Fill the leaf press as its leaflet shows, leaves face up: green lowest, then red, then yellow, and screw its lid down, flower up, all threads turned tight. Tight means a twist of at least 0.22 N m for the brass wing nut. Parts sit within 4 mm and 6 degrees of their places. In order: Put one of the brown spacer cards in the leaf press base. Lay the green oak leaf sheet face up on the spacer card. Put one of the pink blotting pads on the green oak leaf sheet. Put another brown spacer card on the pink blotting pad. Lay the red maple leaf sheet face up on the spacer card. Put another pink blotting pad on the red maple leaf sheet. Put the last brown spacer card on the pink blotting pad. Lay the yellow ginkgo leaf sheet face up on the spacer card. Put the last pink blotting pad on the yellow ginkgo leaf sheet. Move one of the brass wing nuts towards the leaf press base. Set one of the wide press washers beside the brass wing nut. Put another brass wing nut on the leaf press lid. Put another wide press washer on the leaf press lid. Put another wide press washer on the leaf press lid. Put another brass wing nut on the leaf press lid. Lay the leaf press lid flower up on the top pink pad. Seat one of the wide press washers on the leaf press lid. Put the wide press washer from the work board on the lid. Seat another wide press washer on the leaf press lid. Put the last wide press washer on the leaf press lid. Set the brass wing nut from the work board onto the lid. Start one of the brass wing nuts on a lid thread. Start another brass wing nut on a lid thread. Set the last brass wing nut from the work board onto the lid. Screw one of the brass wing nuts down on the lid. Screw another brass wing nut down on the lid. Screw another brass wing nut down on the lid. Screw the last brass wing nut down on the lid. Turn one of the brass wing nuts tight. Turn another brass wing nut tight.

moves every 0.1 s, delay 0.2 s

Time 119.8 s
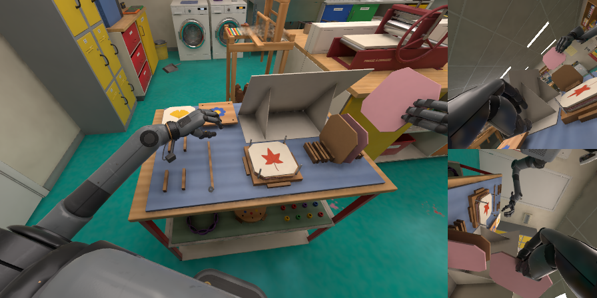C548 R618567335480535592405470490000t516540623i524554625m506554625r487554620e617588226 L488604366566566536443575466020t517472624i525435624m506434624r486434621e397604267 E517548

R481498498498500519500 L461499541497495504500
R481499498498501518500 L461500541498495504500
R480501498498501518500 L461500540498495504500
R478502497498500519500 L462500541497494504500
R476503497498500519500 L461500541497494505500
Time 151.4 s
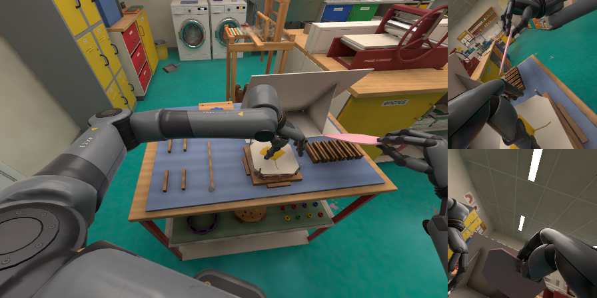C548 R603581324456539581497409542000t517539623i524554625m506553624r487551621e598608198 L548609341499600500402499478096t517513622i529398625m506393625r482393621e436569324 E517548

L500500500
Rt505533482m500493497r500494497
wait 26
L499489496
L498480489
L494484473
L490494458
L487500449e487504496
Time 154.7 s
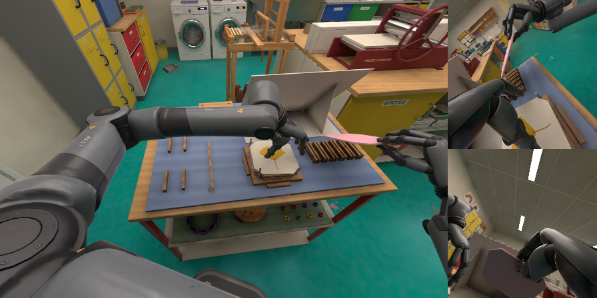C549 R603581324456539581497409542000t517539623i524554625m506553624r487551621e598608198 L547605339499600500402499478096t517513622i529398625m506393625r482393621e435567325 E517548

L487502448e489502497
L490508458499500500500e493508496
L494514472e495511496
L497521485
L499523496
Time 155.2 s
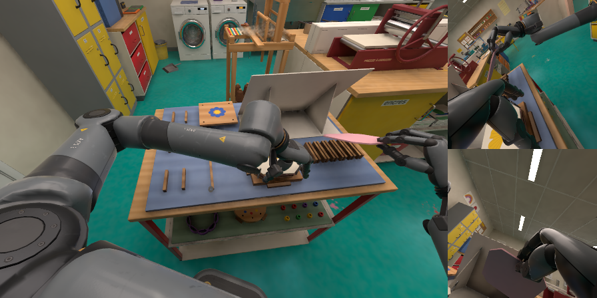C548 R603581324456538581497409542000t517539623i524554625m506553624r487551621e598608198 L542605315500600500402500478096t517513622i529398625m506393625r482393621e430569323 E517548

L500518503
L499511506
L499505506
L499501505
L499499505
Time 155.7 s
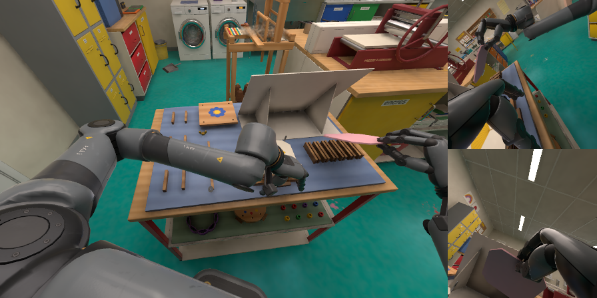C548 R603581324456539581497409542000t517539623i524554625m506553624r487551621e598608198 L541615313499600499402499478096t517513622i529398625m506393625r482393621e428574321 E517548

L500499505
hold
L500500501
hold
hold
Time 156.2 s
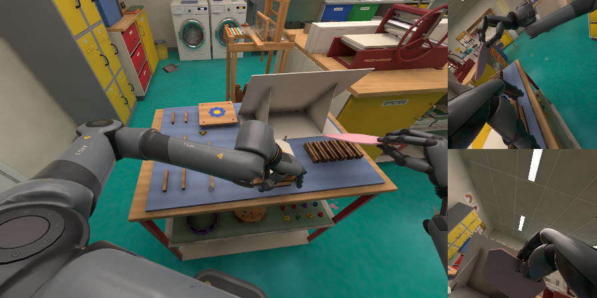C548 R603581324456539581497409542000t517539623i524554625m506553624r487551621e598608198 L541615315499600499402499478096t517513622i529398625m506393625r482393621e428574321 E517548

Rt504533483i498475486m500494497
hold
Lt500494502i500499500m500501500r500501500
L500494497t500487502i500505500m500507500r501507500
L499485493t500483502i499510500m500512500r501512500
L497473494t500488500i499511500m500511500r501511500
L495462497t500492499i499510499m500511499r501511500
L489457506500497500500t500491500i499510500m500511500r501511500
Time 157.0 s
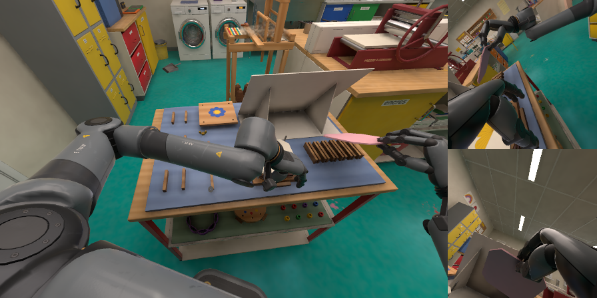C549 R603581324456539581497409542000t517539623i524554625m506553624r487551621e598608198 L540610313499600499402499478077t517498624i528406625m506402625r483402621e428573321 E517548

L481459516500492500500t500487500i499511500m500512500r501511500
R489500499 L475465524500488501500t500487500i499512500m500512500r501511500
R474501499 L471471529500485501500t500490500i499511500m500512500r501512500
R460502498 L469473531500484500500t500491500i499512500m500512500r501512500e474478490
R452502497 L468474532500485500500t500491500i499506500m500512500r501512500
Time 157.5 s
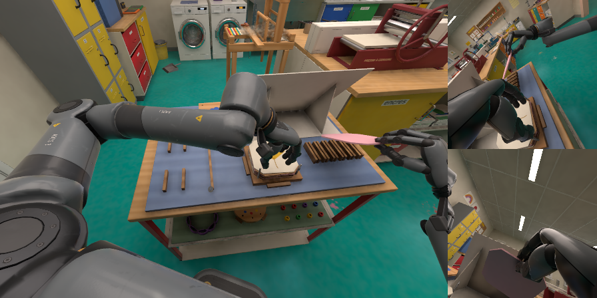C548 R599581324457539581497409542000t517539623i524554625m506553624r487551621e598608197 L531589321500600499406499465043t517482624i526423625m506420625r484420621e422562322 E517548

R449502497e482508491 L469474532500485501500t500497500i499506500m500505500r500506500
R448503497e482508493 L469474532500485501500t500496500i500504500m500505500r500505500
R448503497e484507494 L469474533501485501500t500496499i500504499m500502499
R448503497e487507495 L470475533500484501500t500500499i500501500m500501500r500501500
R448503497e487506498 L471474533500484500500t500499500m500501500r500501500
